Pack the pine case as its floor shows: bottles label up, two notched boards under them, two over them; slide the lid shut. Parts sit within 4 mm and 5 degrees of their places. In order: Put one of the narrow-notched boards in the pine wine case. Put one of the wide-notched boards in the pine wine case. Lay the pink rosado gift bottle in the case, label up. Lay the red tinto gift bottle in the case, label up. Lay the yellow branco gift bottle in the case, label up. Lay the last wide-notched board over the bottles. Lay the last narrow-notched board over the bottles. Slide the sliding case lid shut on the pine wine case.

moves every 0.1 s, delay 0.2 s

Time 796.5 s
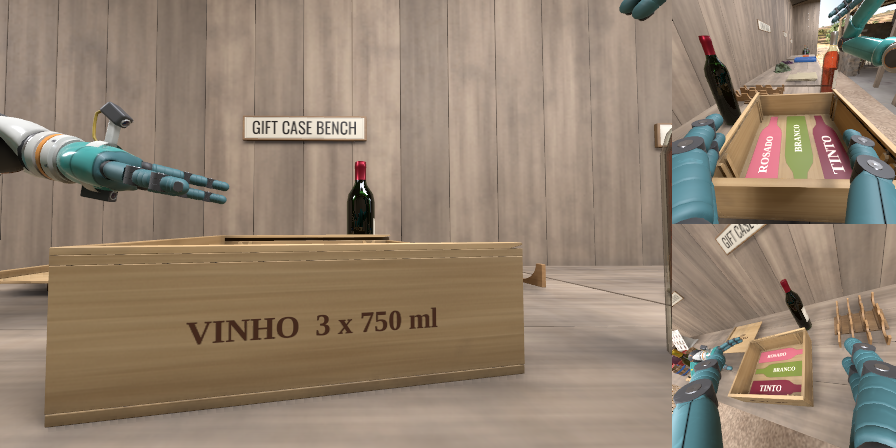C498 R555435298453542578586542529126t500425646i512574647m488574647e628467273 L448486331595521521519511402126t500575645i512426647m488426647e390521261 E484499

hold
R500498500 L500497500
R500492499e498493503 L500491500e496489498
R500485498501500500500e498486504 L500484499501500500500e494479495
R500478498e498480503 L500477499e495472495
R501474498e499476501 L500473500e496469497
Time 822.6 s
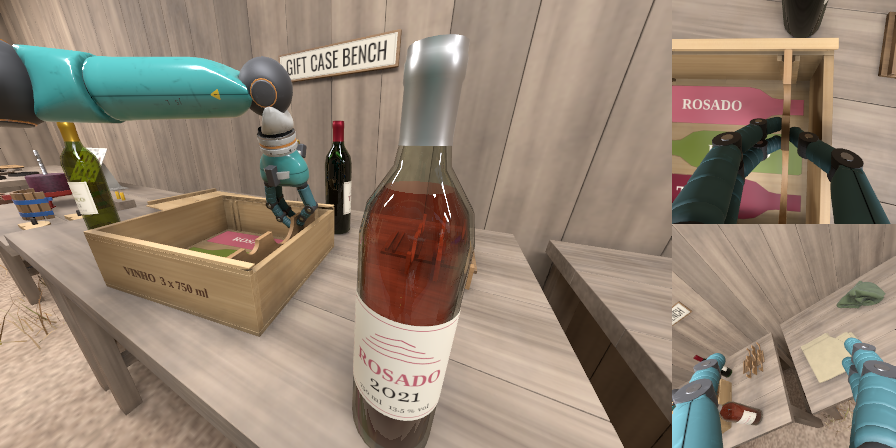C520 R581436208544542580568543440126t500425646i512574647m488574647e590468126 L474539362505593535594508466002t500512645i512492647m488493646e398485325 E544521

hold
hold
hold
L499500500498502496500t500487494i500511495m500509495
L499500501496503492500t500489495i500509496m500508496
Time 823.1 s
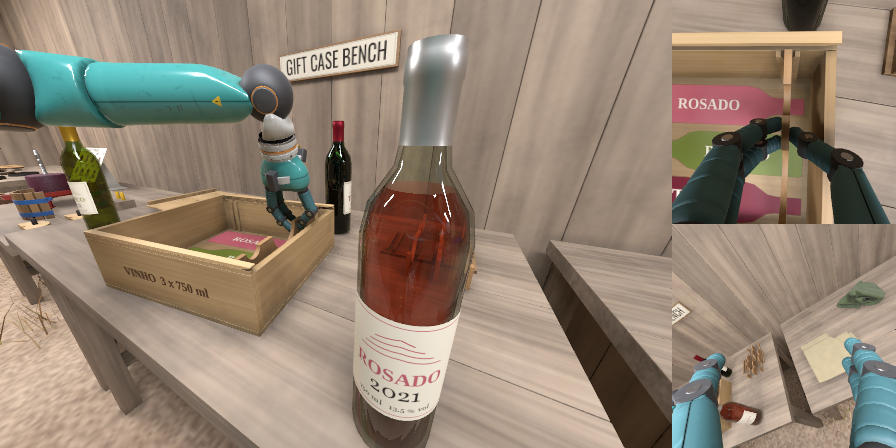C520 R581436208544542580568543440126t500425646i512574647m488574647e590468126 L474540362505593535594508466002t500512645i512492647m488493646e398486325 E544521

L498500501495504489500t500490496i500508496m500507497
L498501501495505488500t500491497i500508497m500506498
L498501500495505488500t500491497i500507497m500505498
L499501500495505487500t500491497e483497488
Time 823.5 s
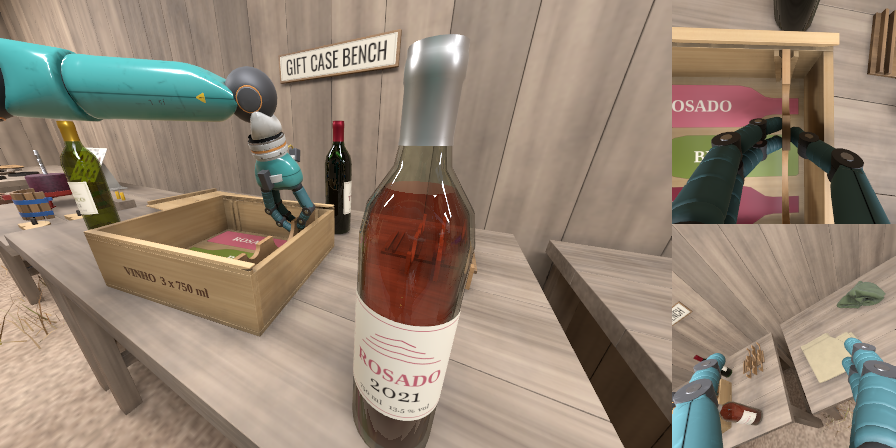C520 R581436208544542580568543440126t500425646i512574647m488574647e590468126 L474540362518594530592495462003t500513646i512492646m488493646e393484322 E544521

L499501501495505487500t500492496i500506498
L499502501496504489500m500504498
L499506501498503493500
L500512500499501496500m500503499
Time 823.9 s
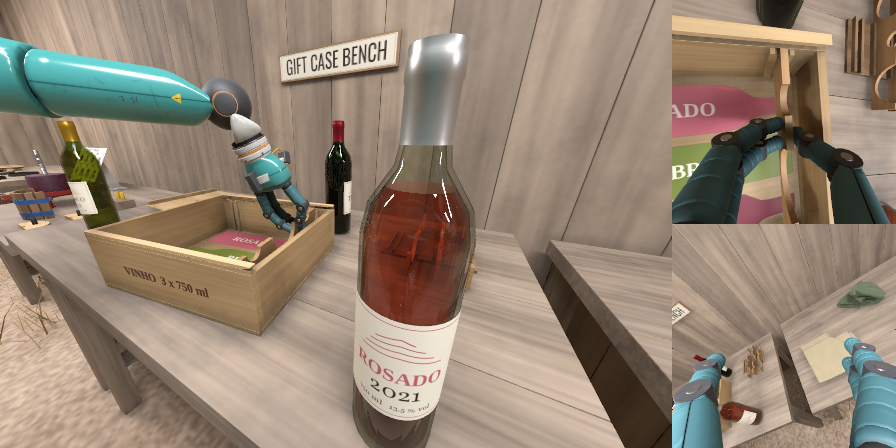C520 R581436208544542580568543440126t500425646i512574647m488574647e591468126 L473541362537591521586475456004t500514646i512492646m488493646e386482317 E544521

L501516501t500491497i500505499
L501518501500501499500
L501518501
L501518501
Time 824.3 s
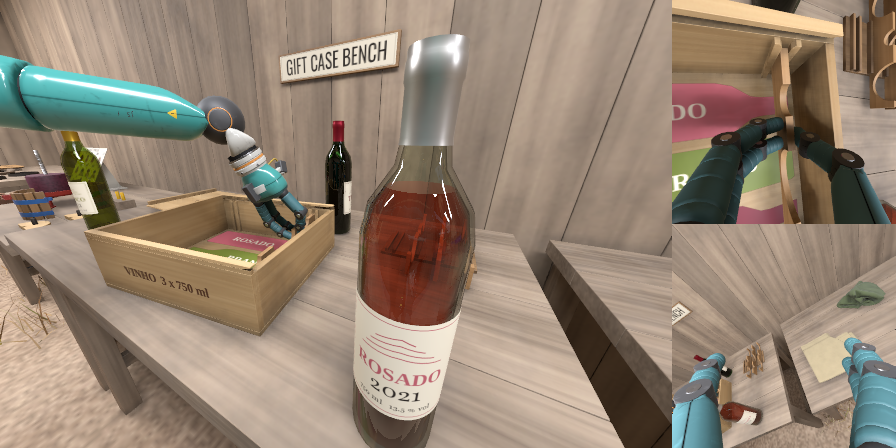C520 R581436208544542580568543440126t500425646i512574647m488574647e590468126 L473546363542589519584470455004t500514646i512492646m488493646e384485315 E544521

L501514501499500500500
L501510501
hold
L501502500
